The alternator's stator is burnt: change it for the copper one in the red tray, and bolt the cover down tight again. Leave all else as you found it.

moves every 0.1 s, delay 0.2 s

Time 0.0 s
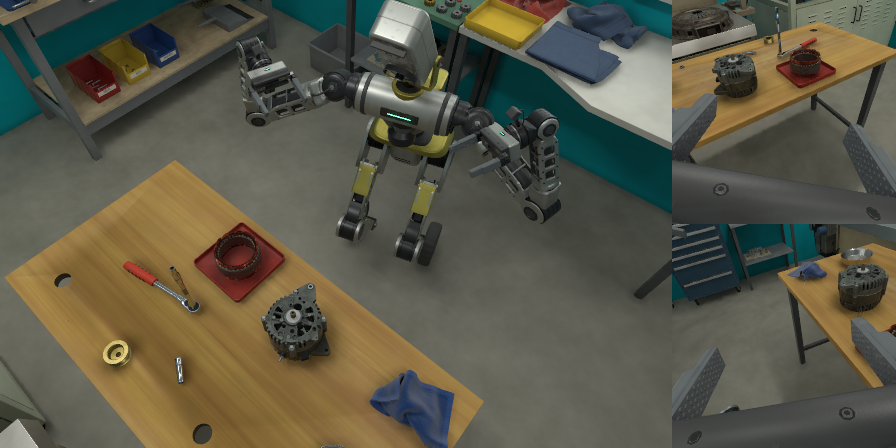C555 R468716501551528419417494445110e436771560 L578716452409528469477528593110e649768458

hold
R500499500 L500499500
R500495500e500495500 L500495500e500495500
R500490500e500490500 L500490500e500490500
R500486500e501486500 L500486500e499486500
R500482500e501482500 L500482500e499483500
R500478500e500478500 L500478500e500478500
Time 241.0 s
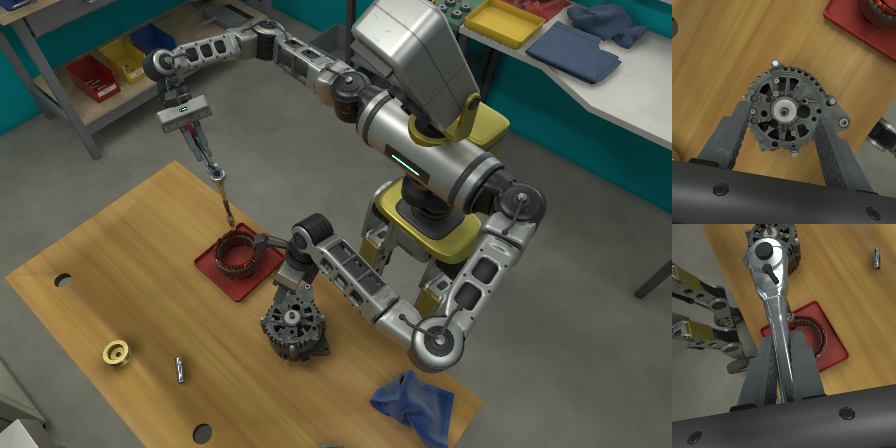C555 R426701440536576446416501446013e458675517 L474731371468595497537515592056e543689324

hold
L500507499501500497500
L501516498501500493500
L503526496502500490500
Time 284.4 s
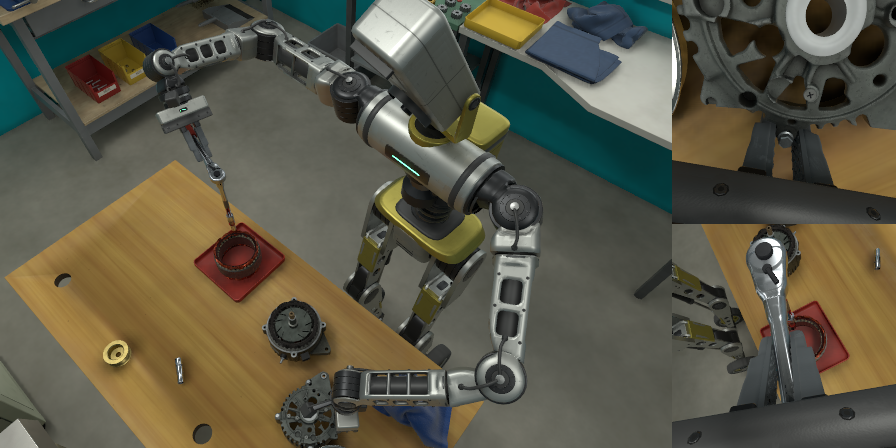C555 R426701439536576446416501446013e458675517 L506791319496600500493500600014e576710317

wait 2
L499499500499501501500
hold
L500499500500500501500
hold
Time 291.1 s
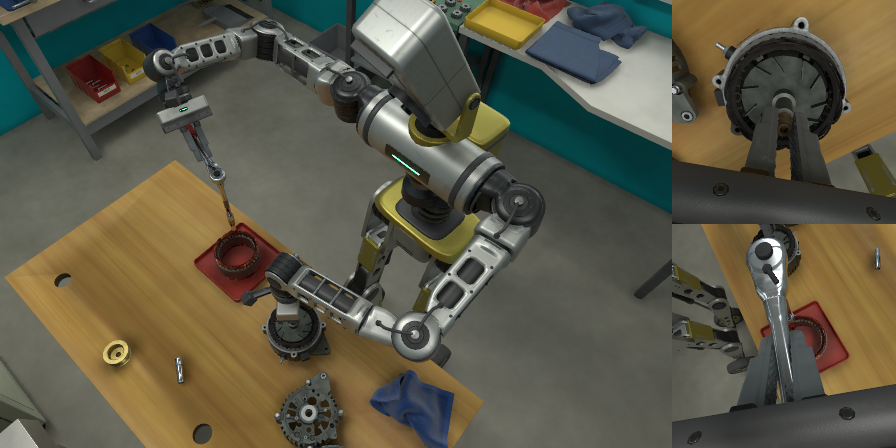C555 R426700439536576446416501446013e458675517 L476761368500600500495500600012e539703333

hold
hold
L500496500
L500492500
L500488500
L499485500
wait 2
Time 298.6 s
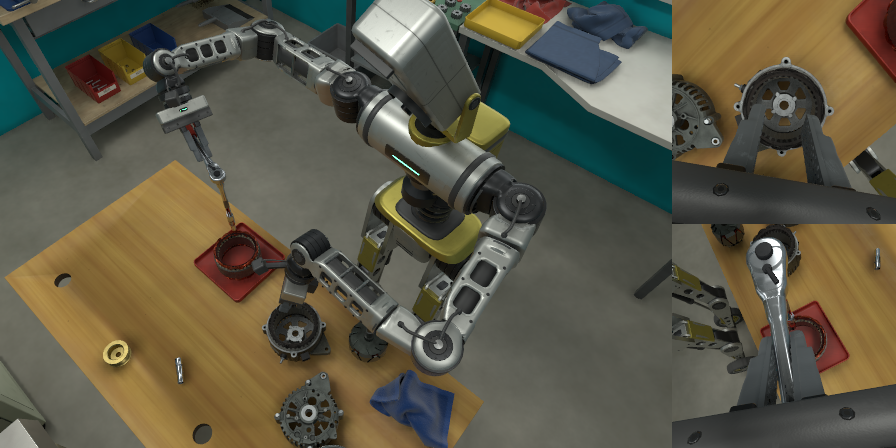C555 R426700439536576446416501446013e458675517 L473742369471596496512508599032e544695325

L508541525502500485500
L508542524502500485500
L506539516501500490500
L503534508500500495500
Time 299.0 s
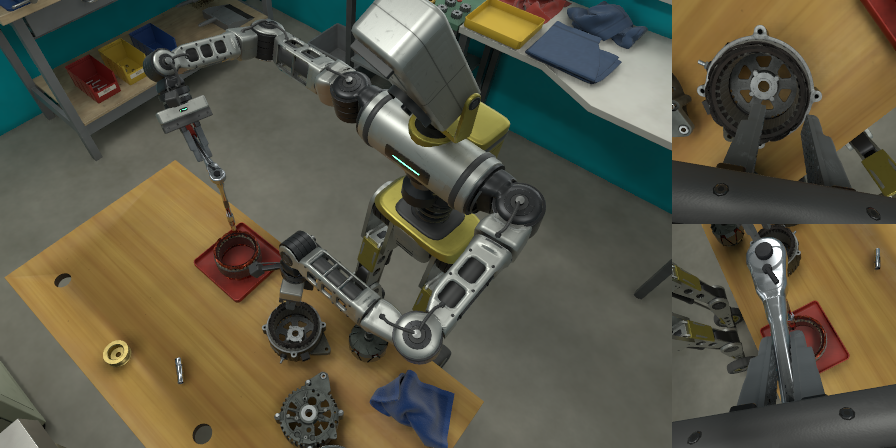C555 R426701439536576446416501446013e458675517 L476756378490599499513502599032e538701332

L501526503
L501517501
L500508500
hold
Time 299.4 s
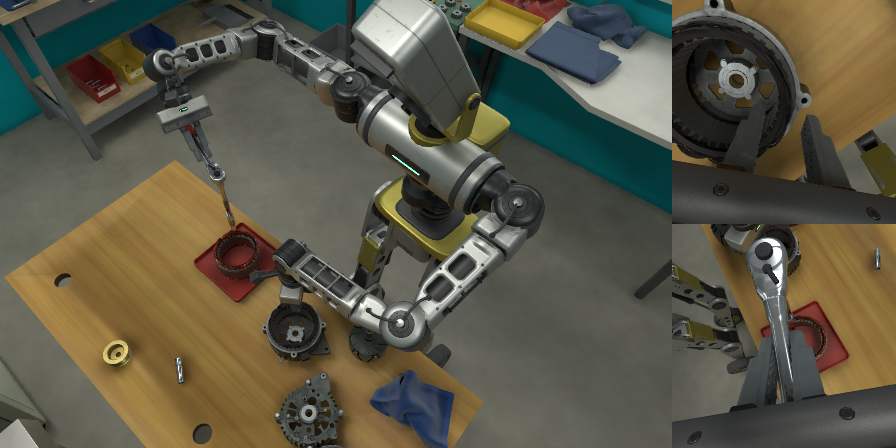C555 R426700439536576446416501446013e458675517 L478770382500600500513500599032e535707339

L500500500
hold
L500500500500500500467
hold
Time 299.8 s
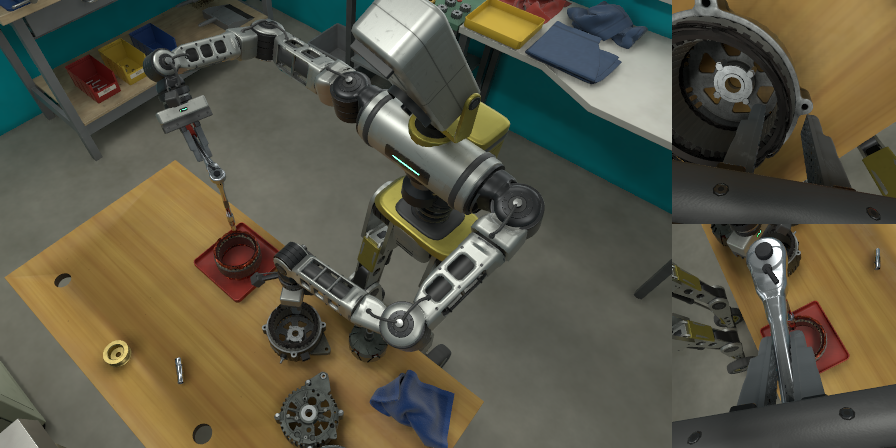C555 R426700439536576446416501446013e458675517 L478773382500600500513500599032e535708340

hold
hold
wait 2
L500498501
L500496500499501500500
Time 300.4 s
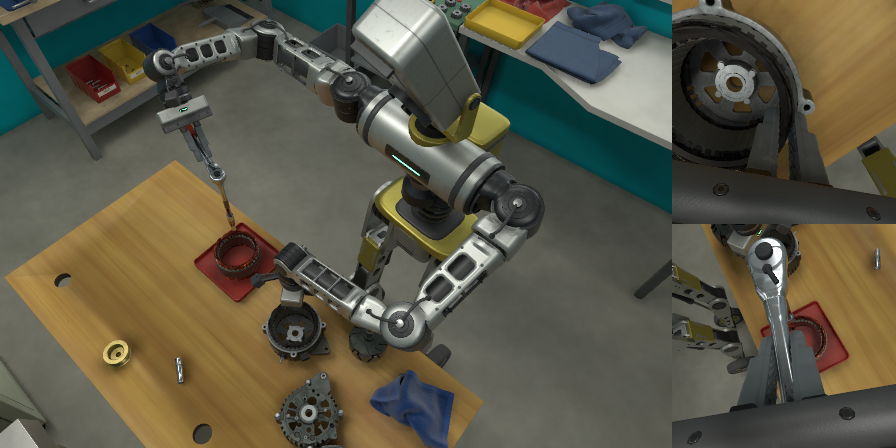C555 R426700439536576446416501446013e458675517 L478774382500600500512500599010e535708340

L500493500498501500500
L500489500
L499485500
L499482500497500501500
L500483500
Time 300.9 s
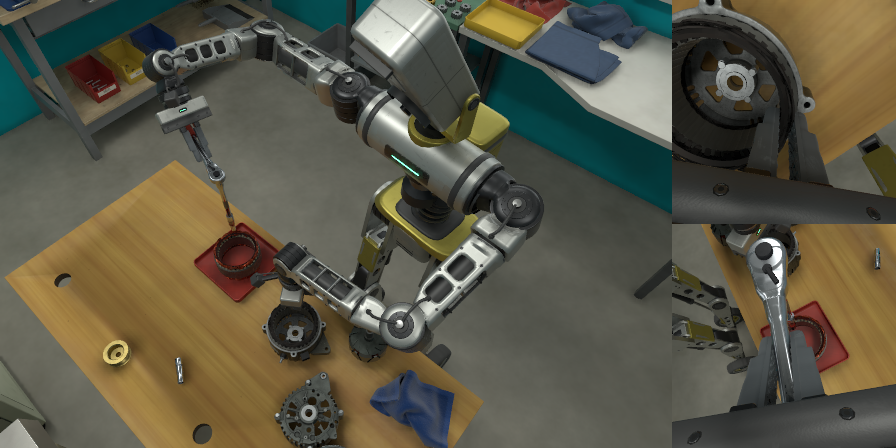C555 R426701439536576446416501446013e458675517 L478772382501600500513500599010e535708339

L500487500498500501500
L500488500
hold
L500493500496500501500
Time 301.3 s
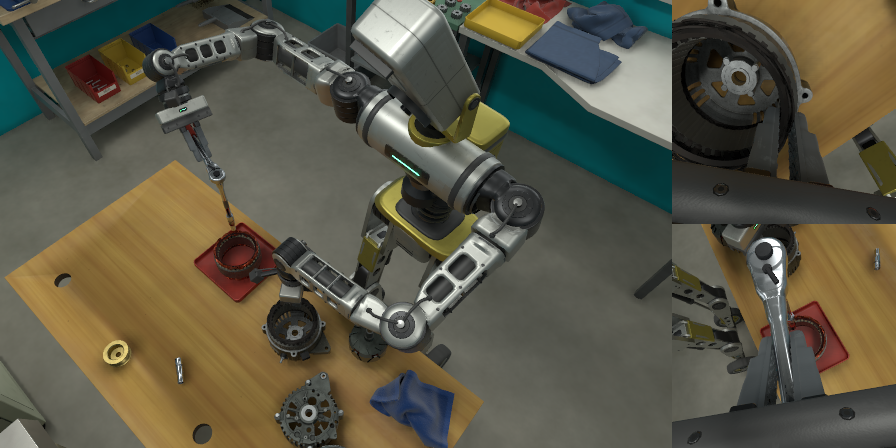C555 R426700439536576446416501446013e458675517 L478768382500600500513500599010e535706339

hold
hold
L500489499
L500481499497500501500
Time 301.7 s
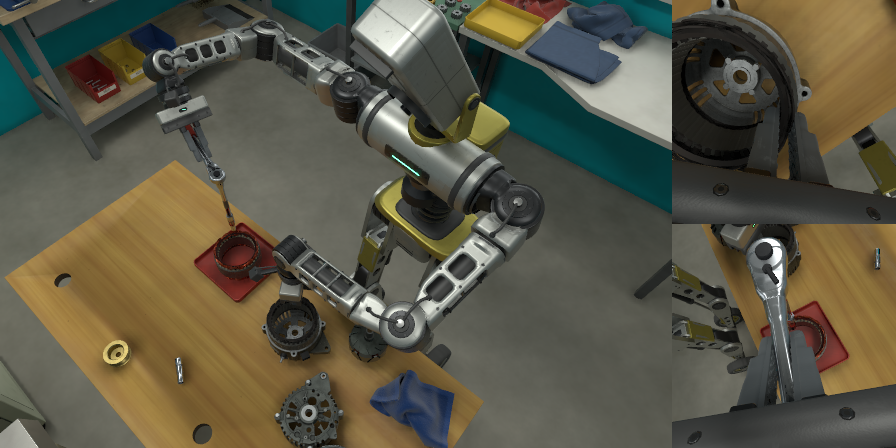C555 R426701439536576446416501446013e458675517 L478767382500600499513501599010e534705338

L500475499
L500473500
L501474500
L500477499
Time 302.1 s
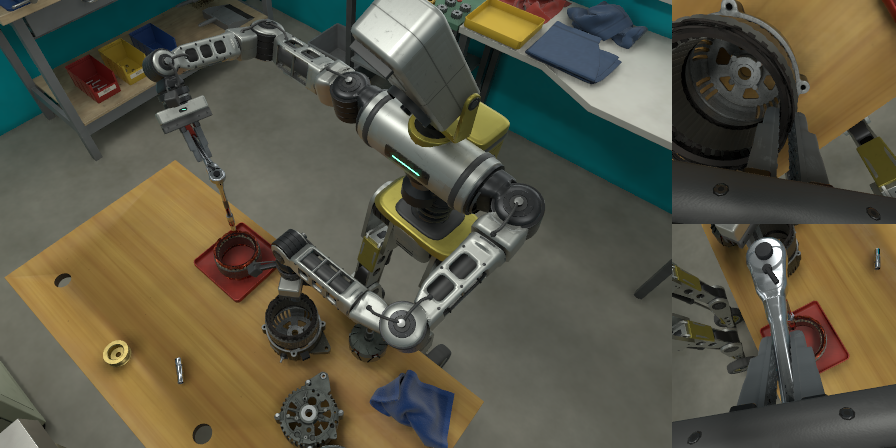C555 R426701439536576446416501446013e458675517 L478762382499600499512501599010e534703337

L500485499
hold
hold
hold
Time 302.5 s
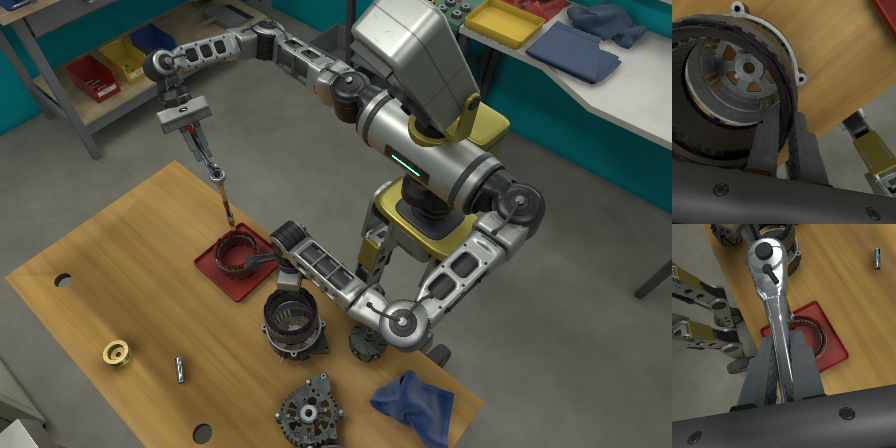C555 R426701439536576446416501446013e458675517 L478754382500600499513501599010e533699336

R501498501 L502495498 B500500497
R501498504 L502495497497499500500 B500500493
R501498507500501500500 L502495497 B500500489
R501498509500502500500 L503495496497498501500 B500500485
R502498509499502500500 L504495494497498501500 B500500482
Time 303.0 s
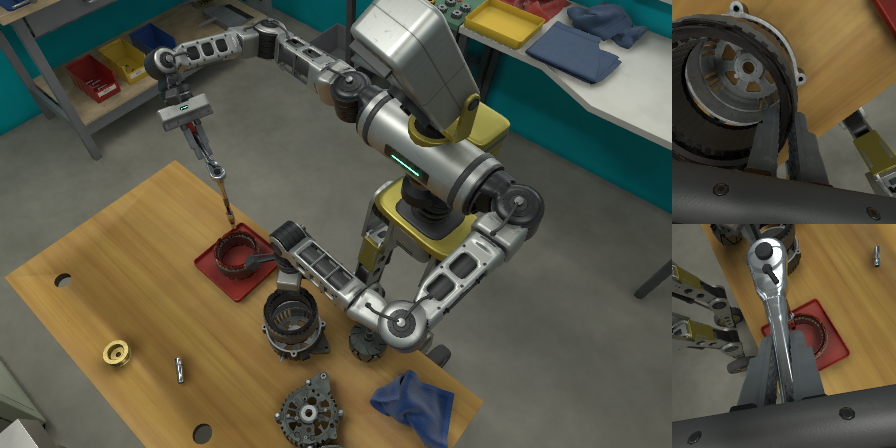C555 R426700442535576445415501447013e459675518 L477754383500600499513501599010e533699336

R502499508499502500500 L505495493497498500500 B500500481
R502499505 L505495492497497500500 B500500481
R501498502 L505495490497497501500 B500500482
R501498499 L505496490497497501500 B500500485
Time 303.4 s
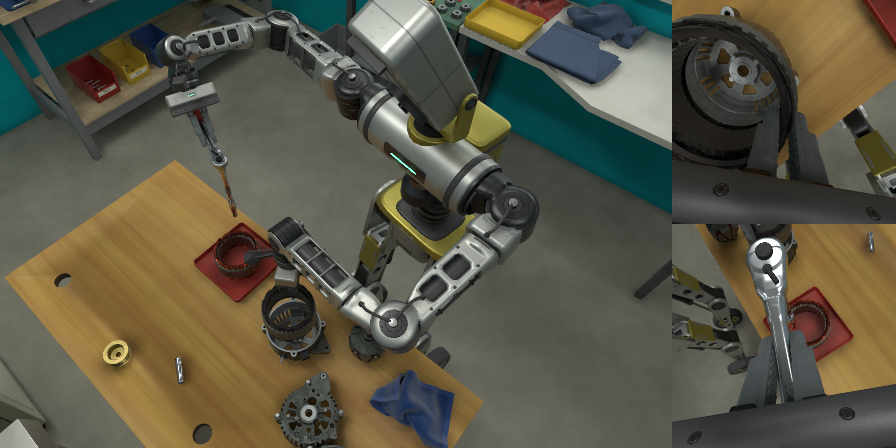C555 R427701452530576442411501454013e466674526 L476754385500600499515501599010e529699336

R500498496500499500500 L506496492497497501500 B500500490
R499498494500498500500 L505495492497497500500 B500500494
R499498492500498500500 L504495493498498500500
R500498493 L503495494498498501500 B500500499
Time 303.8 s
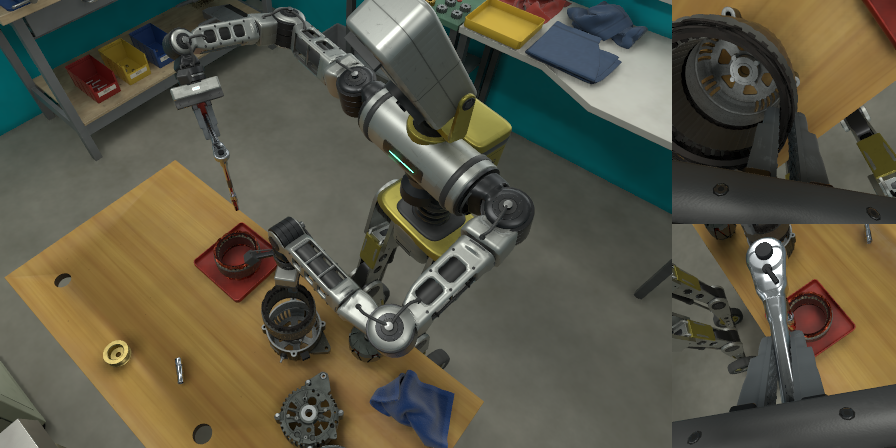C555 R428701457528576442410501457013e470674529 L477754384500600498515502599010e528699334

R500498496 L504496495 B500500498
L503495497497499501500 B500500496
R501498503 L502495498 B500500494
R502498504 L502495497497499500500 B500500492
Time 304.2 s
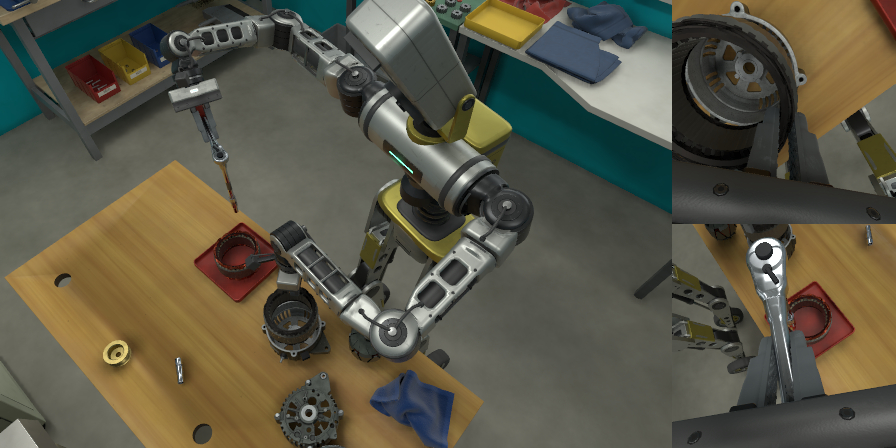C555 R428701455529576442410501456013e469675528 L478754382500600499513501599010e529700332

R502498504 L502495496 B500500491
R501499503 L503495495497499501500 B500500490
R501499503499501500500 L503495495497498501500 B500500489
R502498504 L504496494 B500500488
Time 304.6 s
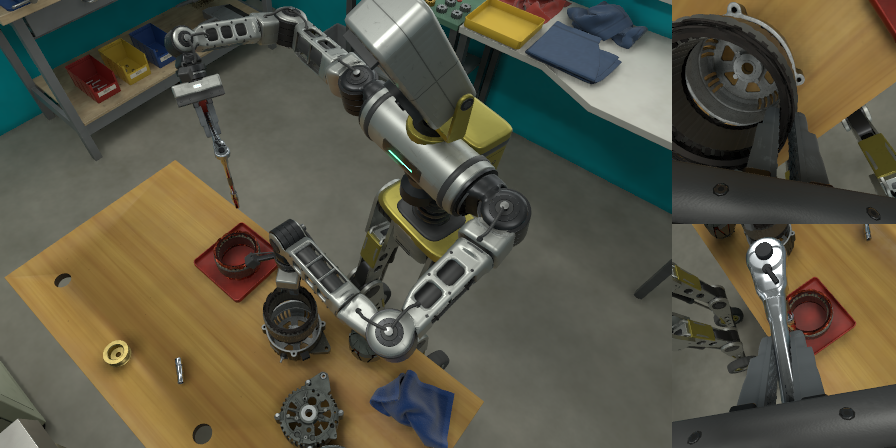C555 R428700459527576441409501459013e471674531 L477754383500600498514502599010e527699332

R502498504 L504495494498498500500 B500500487
R501498503500500500500 L505495493498497500500 B500500486
R501498502 L505495492497497501500 B500500485
R502498502500501500500 L505496491497498501500 B500500484
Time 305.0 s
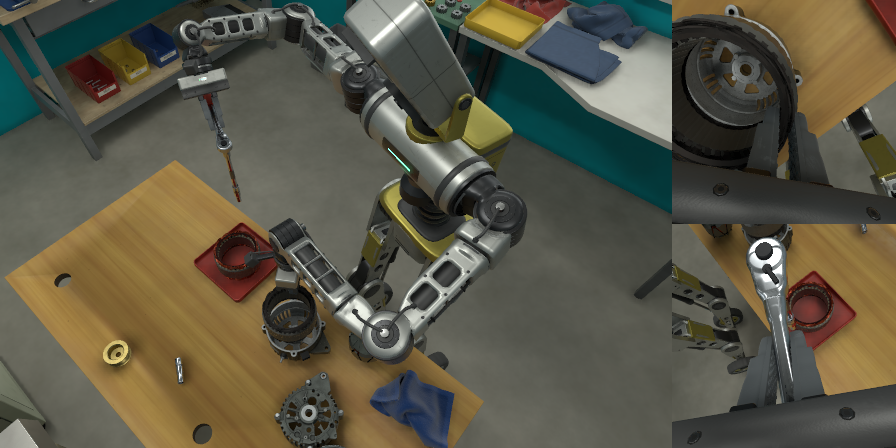C555 R430701465524576440407501463013e476674535 L477754384500600499514501599010e526700331

R502498503 L505496491497498501500 B500500483
L506495492497497500500 B500500483
R501498502 L506495491497496500500 B500500483
L506495490498497501500 B500500482
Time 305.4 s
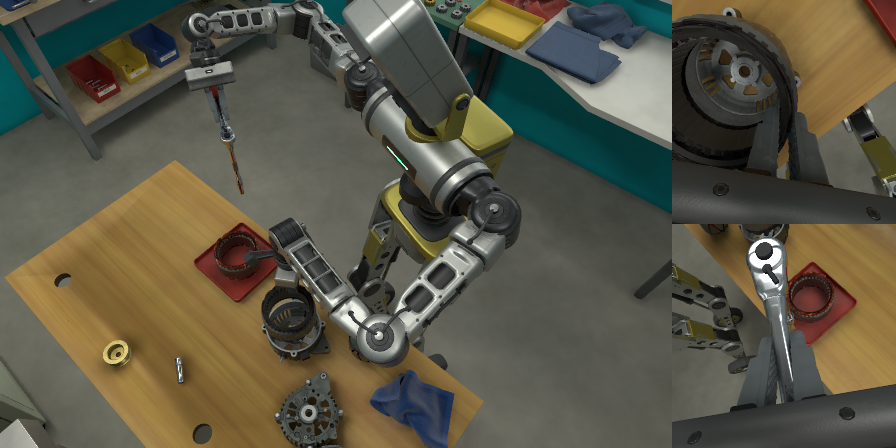C555 R432701472521576439405501468013e482674539 L476754384499600498515502599010e523700330

L506496489498497501500 B500500482
R501498501 L507495490497496500500 B500500482
L507495490497496500500 B500500483
L506495490497497501500 B500500483
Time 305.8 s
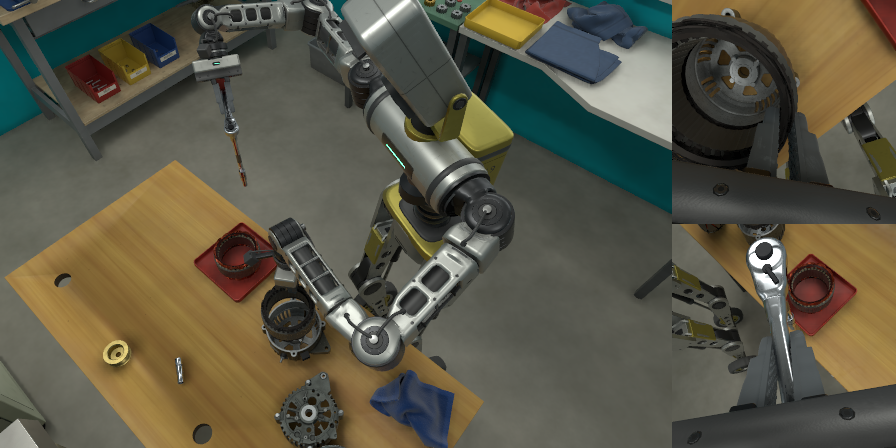C555 R434700478518576438404501473013e488674543 L476754384499600499515501599010e521700328

R501498500 L506496489497497501500 B500500484
R501498499 L506495490497497500500 B500500484
R500499499 L506495490498497500500 B500500485
L506495491498497501500 B500500486
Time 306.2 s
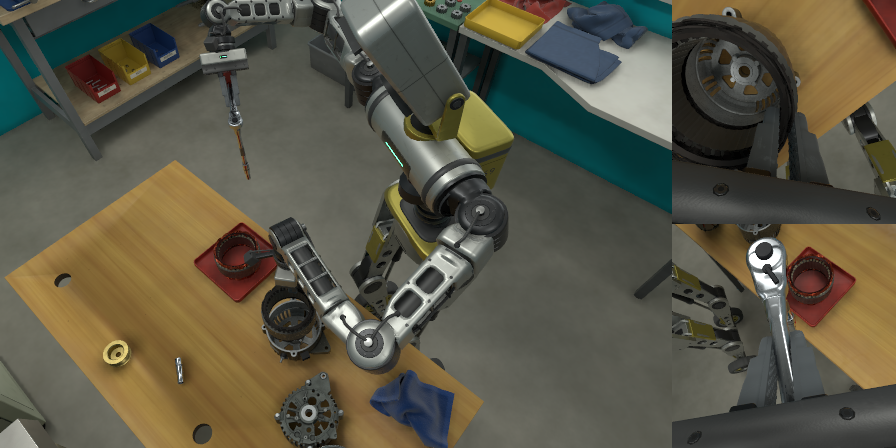C555 R436700485515576437402501478013e494674546 L476754384499600498515502599010e519700327

R500498499 L506496491497496501500 B500500487
L505495492497497501500 B500500487
R500498499 L505495492497498500500 B500500488
R500498498499499500500 L505495492497498500500 B500500490
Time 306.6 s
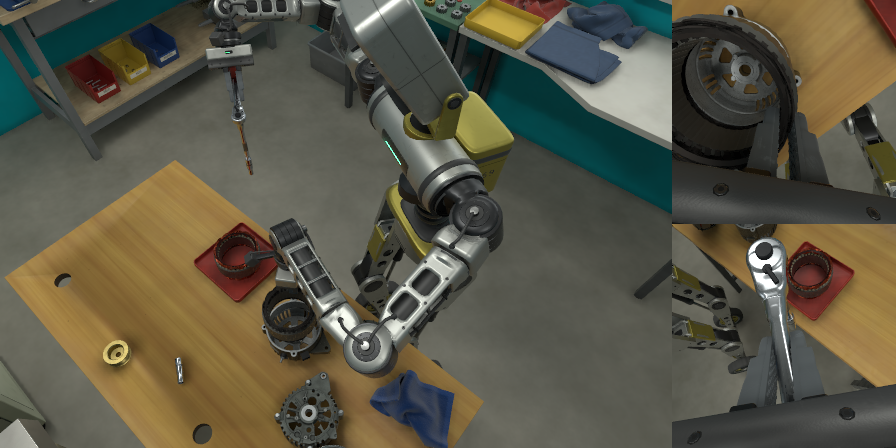C555 R439701490512576436402501483013e498674549 L477754384500600498514502599010e518700325

R500498498 L505496493497498500500 B500500492
R500499498500499500500 L504496493498498501500 B500500493
R499499498 L503495494498498501500 B500500494
R499498498 L503495495 B500500496
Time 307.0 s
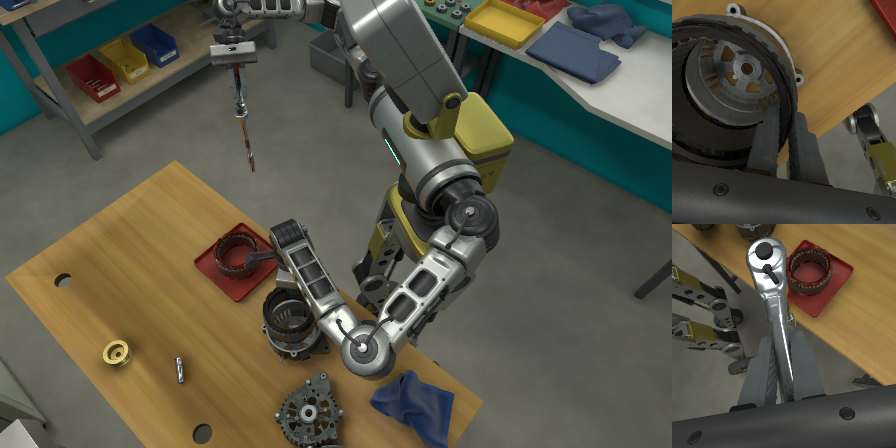C555 R440700493511576436401501485013e501674550 L477754383500600498514502599010e517699324

R500498498 L503495497497499500500 B500500497
R500498498500499500500 L502496497
R500498498 L501495498497499501500
R499498498 L501495498
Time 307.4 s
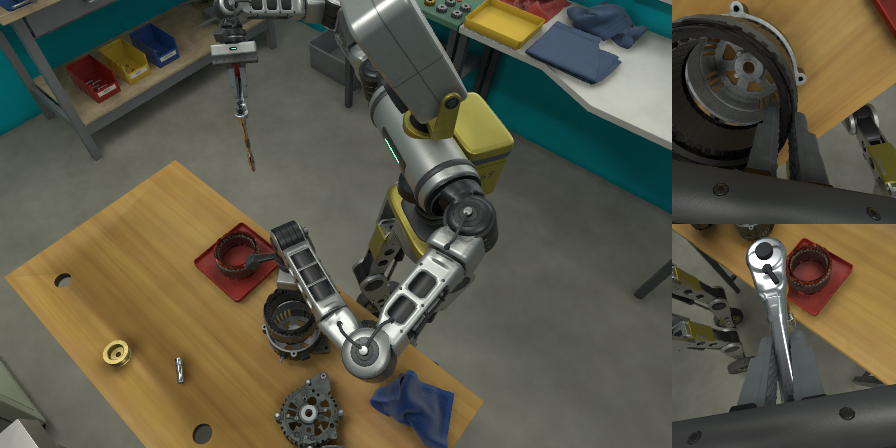C555 R440701493510576436401501485013e502674551 L478754382500600498513502599010e517699323

L501495498
hold
R501499500
hold
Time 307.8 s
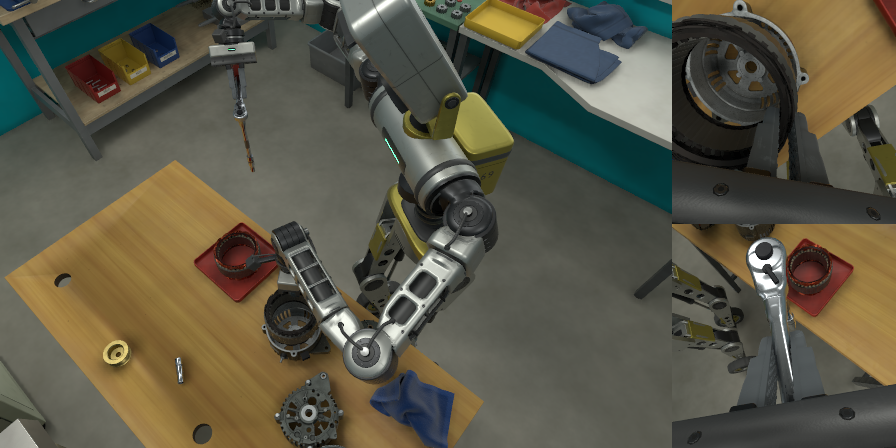C555 R440700492511576436401501485013e500675550 L478754382500600498512502599010e518699322

hold
R501498501
hold
L501495500
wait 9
L501495500
hold
hold
hold
hold
L491495497
L480495493
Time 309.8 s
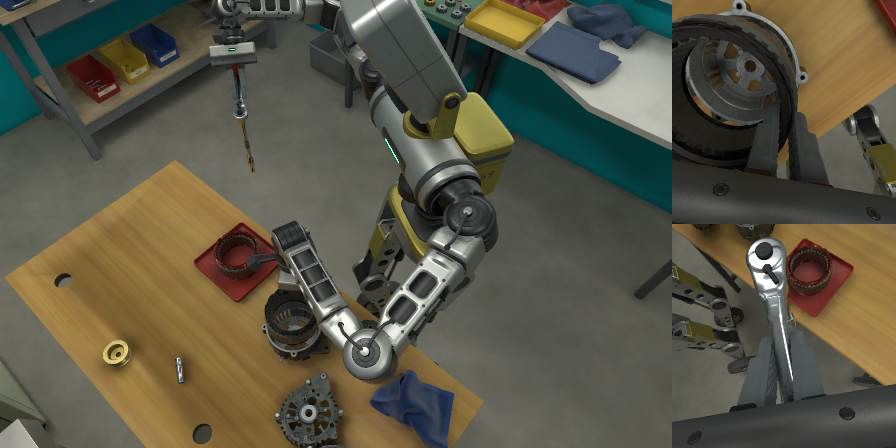C555 R440701492511576436401501485013e501675550 L478754382500600498512502599010e518699322

L467495488
L458495485
L451494483
L451495484
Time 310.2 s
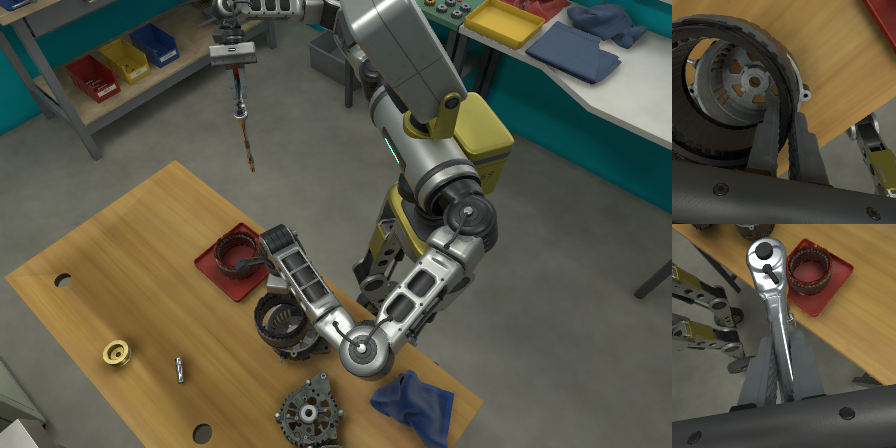C555 R440701492511576436401501485013e501675550 L472754380500600498512502599010e515698324

L456495485497500501500
L463496487
L468503489
L471513490
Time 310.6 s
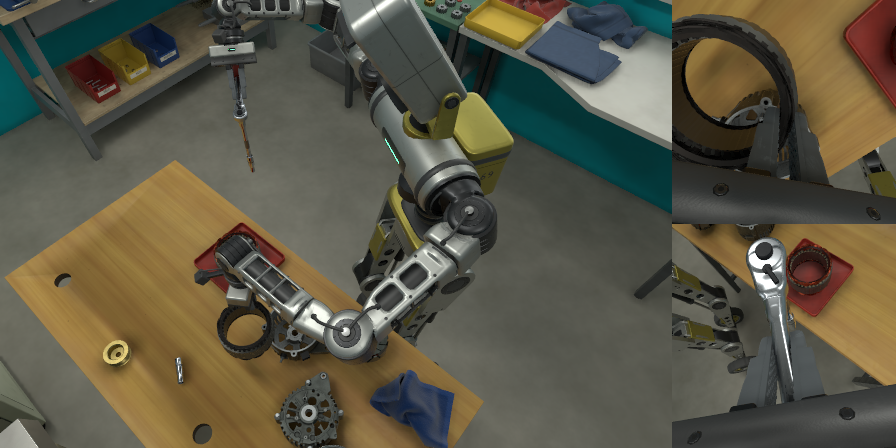C555 R440701492511576437401501485013e501675550 L450754372500600499513501599010e508696331

L481528493
L491538497
L499536499
L500525500
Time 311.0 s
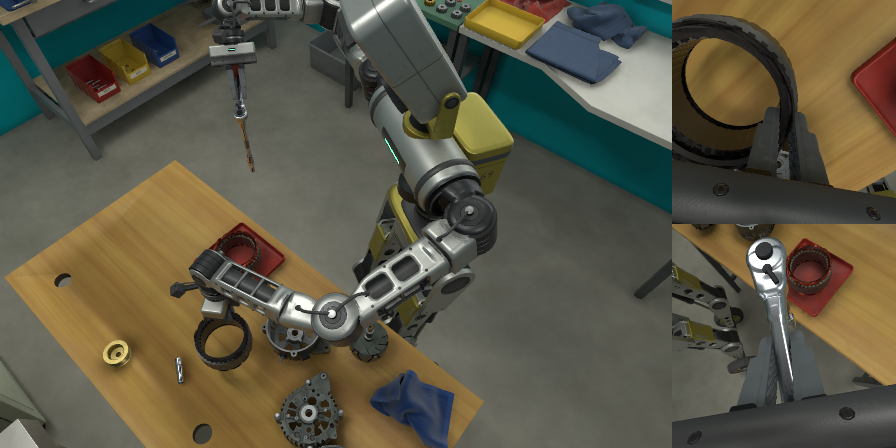C555 R440701492511576436401501485013e501675550 L438760368500600499513501599010e503698339

L500515500
L501509500
L500502499
hold
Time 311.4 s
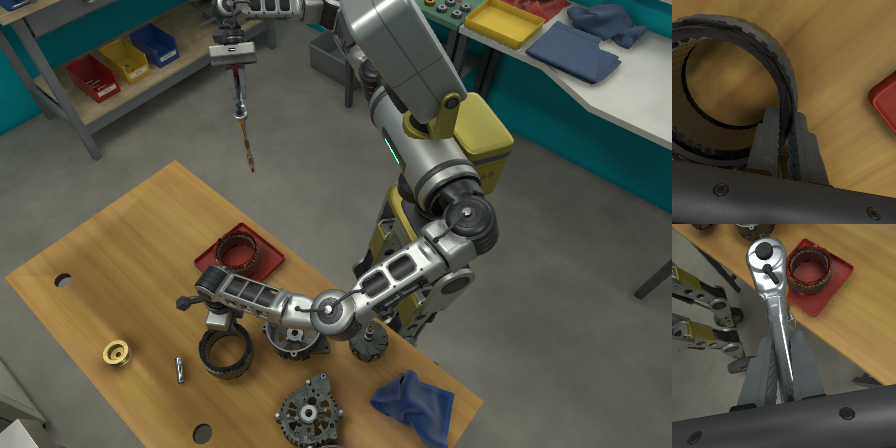C555 R440701492511576436401501485013e501675550 L437777368500600499513501599010e503704344

L501497500
hold
L501501499500500500522
hold
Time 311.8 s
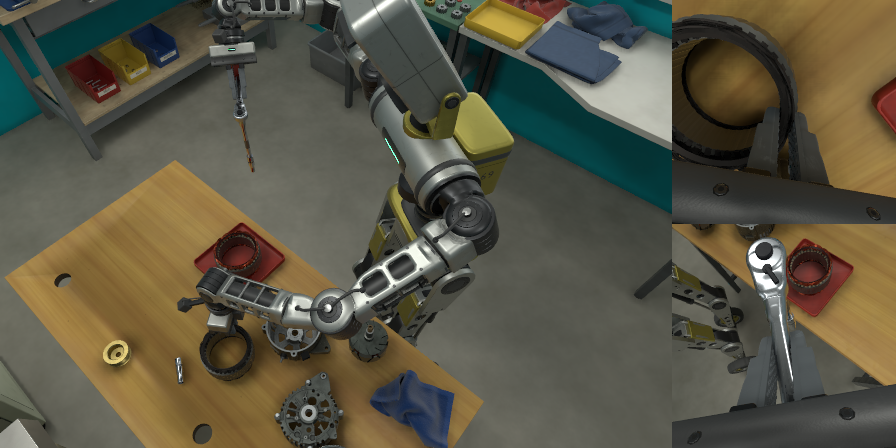C555 R440701492511576436401501484013e501675550 L437778368500600498512502599010e503705345

hold
hold
hold
hold
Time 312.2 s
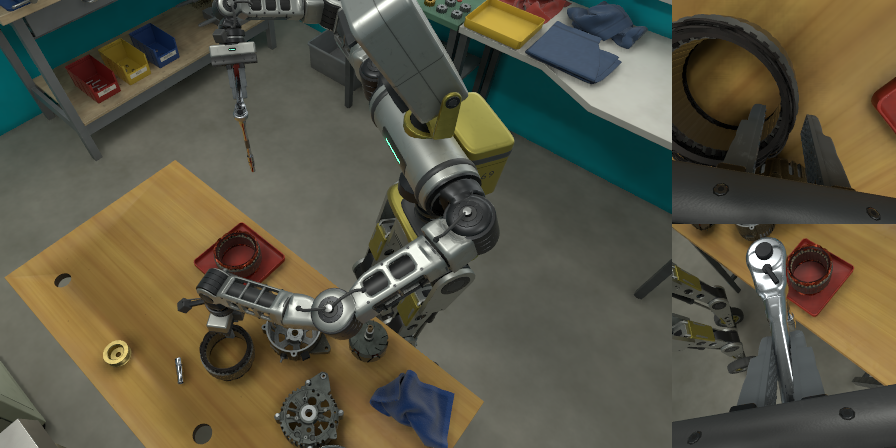C555 R440700492511576436401501485013e501675550 L437778368500600499512501599032e503705345

L500491501
L500480502500501500500
L500473506500506502500
L499473512500512503500
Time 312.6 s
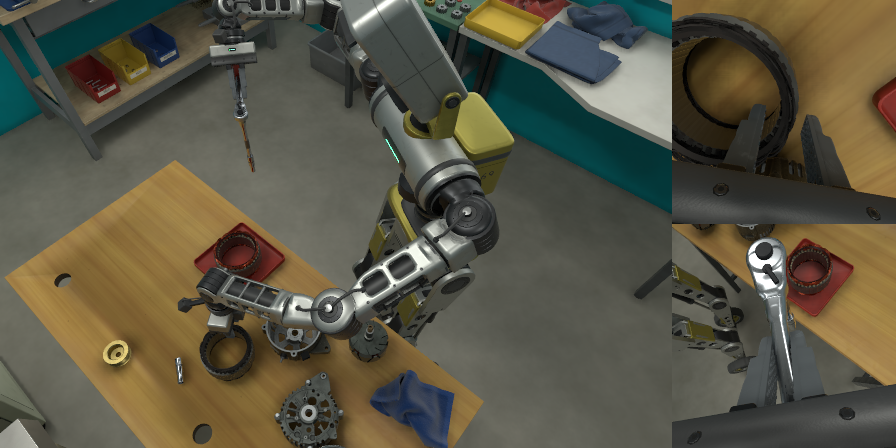C555 R440701492511576436401501485013e501675550 L437777368500600498513502599032e503704344

L499477517499515504500
L499481520499517505500
L500484523499518505500
L499484527499518505500
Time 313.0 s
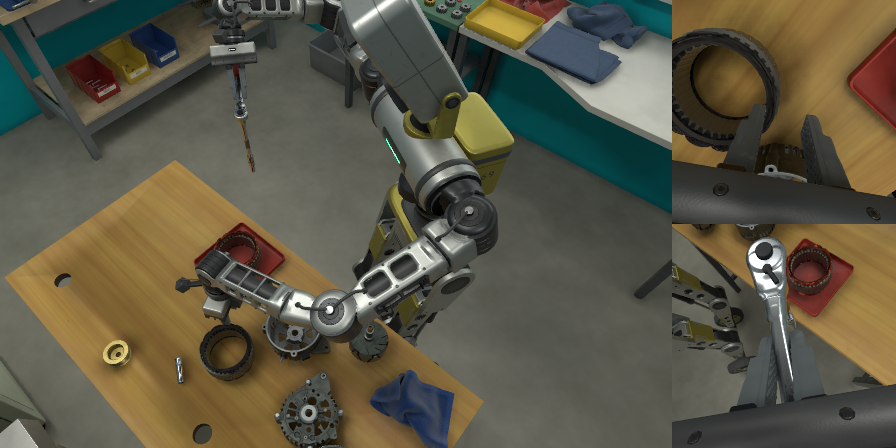C555 R440700492511576436401501485013e501675550 L437766373495600498527503596032e503700341

L499484532500518505500
L499484535500518505500
L499484538499518505500
L500484541499518505500
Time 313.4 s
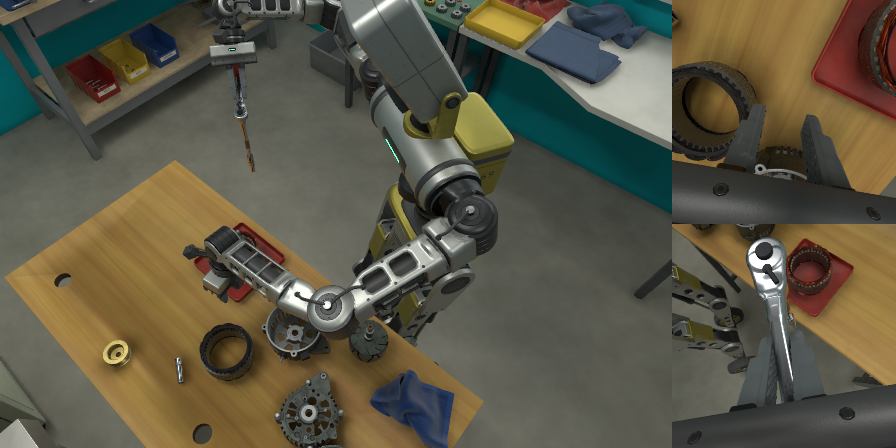C555 R440700492511576436401501485013e501675550 L436759385487599499552508585032e501697342

L500483544499518505500
L499483544499518505500
L500484544500518505500
L500484543500518505500
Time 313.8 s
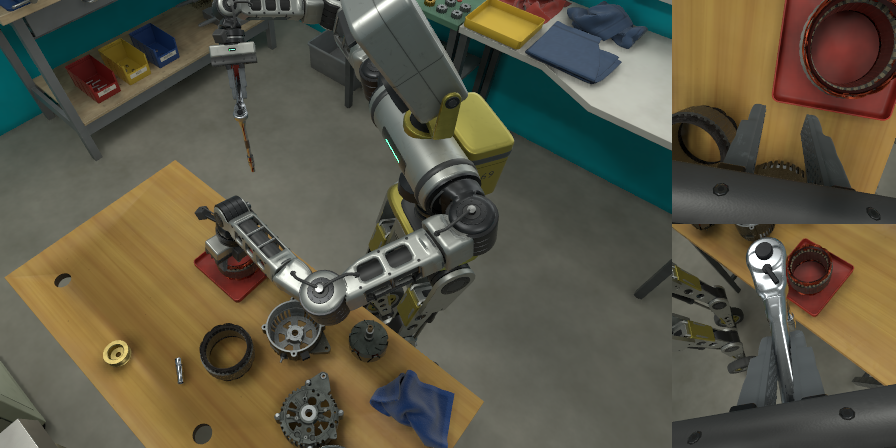C555 R440700492511576436401501484013e501675550 L436752402479598502572514568032e497694349

L500484542499517505500
L500485539499516505500
L499488530500512504500
L500492520500508502500
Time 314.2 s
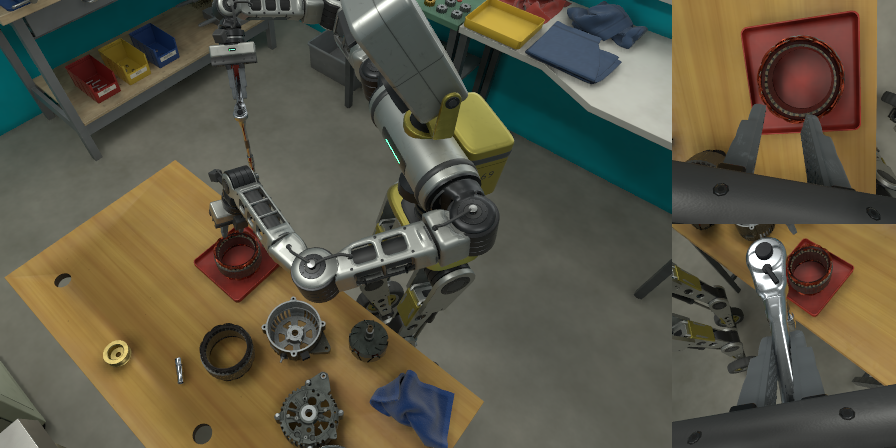C555 R440700492511576436401501484013e501675550 L436745421474596507586520546032e493691359

L500496510500504501500
hold
hold
hold
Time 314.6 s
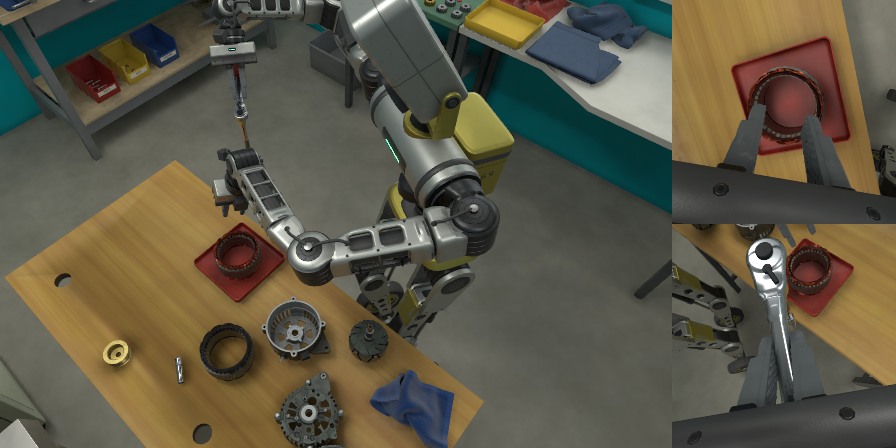C555 R440700492511576436401501484013e501675550 L436741431471595510591524534032e492689365

L504509499499500497500
L508519498498500494500
L512531497497500490500
L516540496495500487500
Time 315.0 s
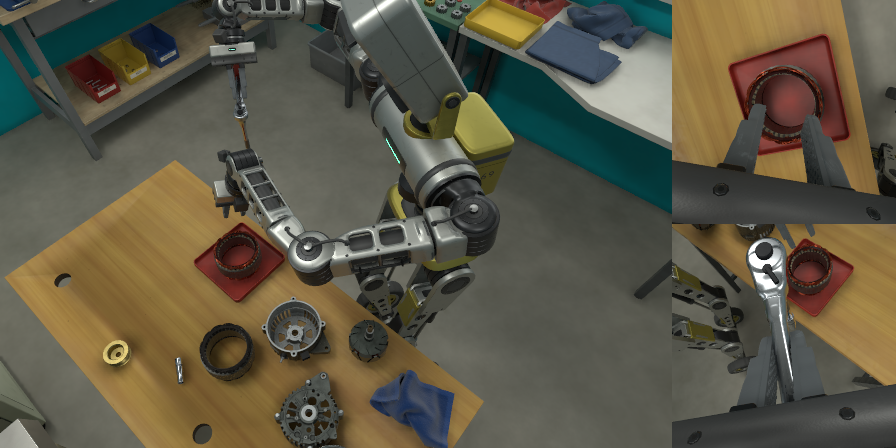C555 R440700492511576436401501485013e501675550 L437744431474596509592522534032e492689366

L518545496494500485500
L518546497495500486500
L512542498497500490500
L506536499498500495500
